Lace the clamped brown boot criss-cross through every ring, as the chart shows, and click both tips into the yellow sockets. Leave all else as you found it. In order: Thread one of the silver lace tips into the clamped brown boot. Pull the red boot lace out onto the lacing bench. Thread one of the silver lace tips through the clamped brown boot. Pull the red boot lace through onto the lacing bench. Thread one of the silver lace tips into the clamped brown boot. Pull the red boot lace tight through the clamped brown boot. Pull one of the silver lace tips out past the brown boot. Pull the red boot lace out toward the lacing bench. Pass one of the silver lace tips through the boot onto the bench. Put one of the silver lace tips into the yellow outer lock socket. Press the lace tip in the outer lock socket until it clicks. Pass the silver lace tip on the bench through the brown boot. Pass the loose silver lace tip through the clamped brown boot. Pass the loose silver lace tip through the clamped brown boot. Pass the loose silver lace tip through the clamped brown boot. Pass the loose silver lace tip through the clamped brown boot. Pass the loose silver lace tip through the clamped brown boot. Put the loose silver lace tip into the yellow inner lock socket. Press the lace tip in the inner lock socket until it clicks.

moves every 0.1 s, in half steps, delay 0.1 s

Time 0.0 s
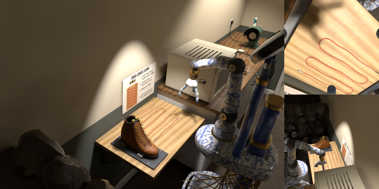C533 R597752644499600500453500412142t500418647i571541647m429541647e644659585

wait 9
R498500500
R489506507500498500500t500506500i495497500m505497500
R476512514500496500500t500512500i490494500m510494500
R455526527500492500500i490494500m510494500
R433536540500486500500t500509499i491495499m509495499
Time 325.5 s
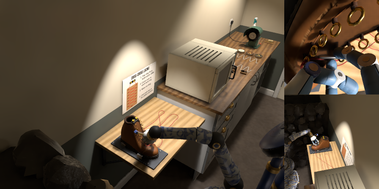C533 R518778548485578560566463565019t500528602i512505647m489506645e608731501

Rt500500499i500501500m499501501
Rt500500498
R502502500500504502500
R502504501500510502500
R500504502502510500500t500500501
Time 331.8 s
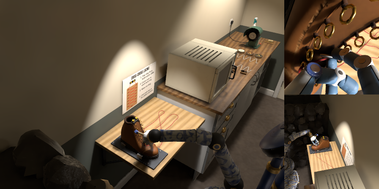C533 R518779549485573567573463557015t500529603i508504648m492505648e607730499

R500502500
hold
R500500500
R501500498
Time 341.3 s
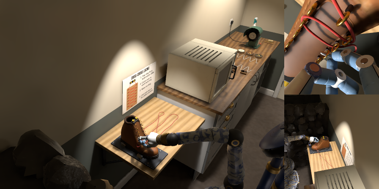C533 R509774541430552549453517414017t500529601i508505646m492508646e631722499

R499500502i503497503m501495500
Ri497496501m496492502
Rt500500499i494496500m494493503
Rt500499498i492497500
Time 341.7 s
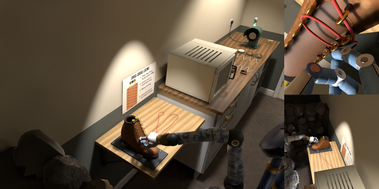C533 R509774541430552548453517413016t500529602i509503647m497509645e631722499

Ri492500499
Ri494503500m500499500
Ri497506499
R497502505500500502500t500500501i500509499
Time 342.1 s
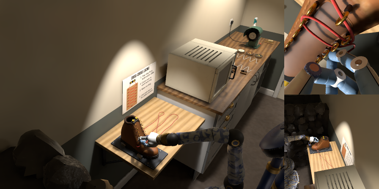C533 R509774541430552549453517414012t500528600i504501647m491505647e631722499

R497502505496498507500i505511500
R499500504490498511500t500501502i506509500m503498499
R503500503487498513500i509503500m505496497
R503500503489498513500i503496500m506495497
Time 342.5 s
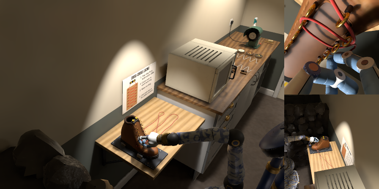C533 R509774542428551546453512413018t500528602i506511646m492505647e631722499

R502500501494498510500t500500499i499493501
Rt500499498m503498499
Ri494490500m501499500
R499500502i494488498m499502500
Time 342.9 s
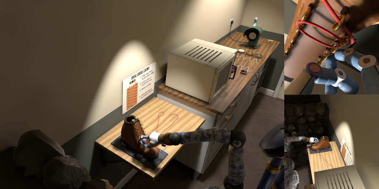C533 R509774541424548543453505412015t500528602i509508648m495502646e633722498

Ri494486497m497504501
Rt500500501i494485494
Ri497488494m499502501
Rt500501502i502495497m501500500
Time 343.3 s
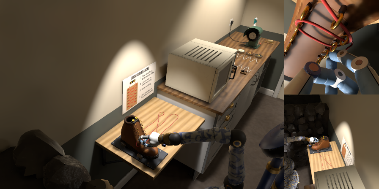C533 R509774541424548543453505412011t500528601i504499647m492505647e633722498

Ri507502499
Ri508506500m502498499
Rt500500499i507509501m503496499
Rt500499498i505511503m503493498
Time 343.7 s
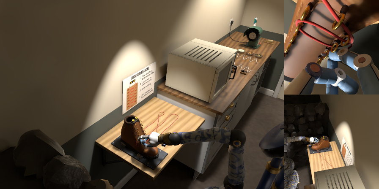C533 R509774541424548543453505412015t500529603i508500645m492507647e633722498

Ri501509504m503493498
Ri494504502m501494498
Ri490497500m500498499
Rt500500501i493493500m498501500
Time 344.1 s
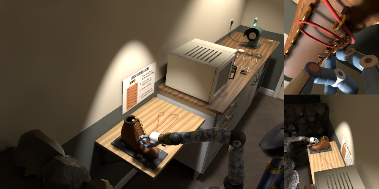C533 R509774542424548543453505412016t500528601i510511648m494501646e633722498

Rt500501501i494489497m498505501
Rt500501501i497485495m498508501
Ri502483494m499510502
Ri507487496m500509501
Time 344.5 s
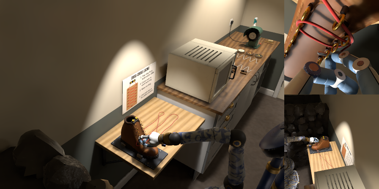C533 R509774541424548543453505412013t500528602i503504647m492504646e633722498

Rt500500499i510493498m501503501
Ri511499500m501496500
Ri510504502m501493499
Ri507510505
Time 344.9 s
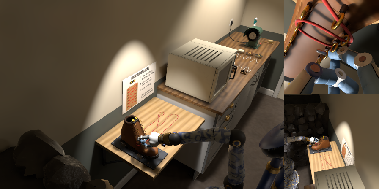C533 R509774541424548543453505412018t500529601i509498644m492510648e633722498

Ri501512505m501496499
Rt500500501i493511503
Ri487508500m500499500
Rt500500501i487503499
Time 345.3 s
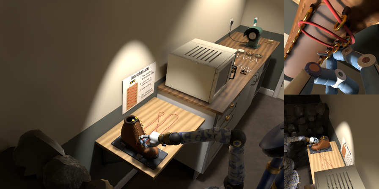C533 R509774542424548543453505412017t500529601i509508647m493504647e633722498

Ri494494498
Ri501489499m501501500
Rt500500499i505491499
Ri506493499
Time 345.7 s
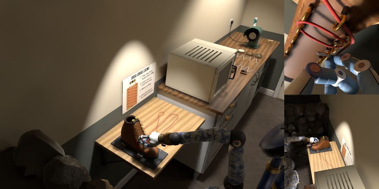C533 R509774542424548543453505412016t500528602i502510647m491503647e633722498

Rt500499499i509494499m502501500
Ri511494499m503501499
Ri512494499m503500499
Rt500500501i509498501
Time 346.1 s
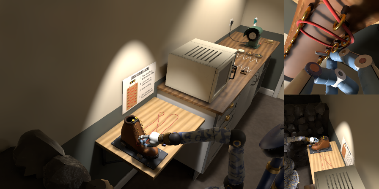C533 R509774542424548543453505412014t500528601i508501645m494505647e633722498

Ri505502503m500499500
Rt500501501i498504503m498499500
R500500500500506498500i490504501
R498500499501514494500i486506499
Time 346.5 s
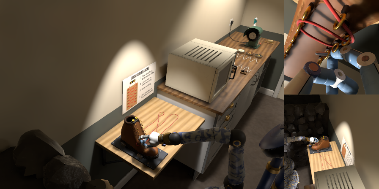C533 R509774542424548543453505412015t500528602i511501645m495504646e633722498

R496500499501520494500t500500499i485506499
R498500499503522493500t500499498i490504499
R498500500502522491500i497499500m503500500
R498500500502522491500i505495499m506499498
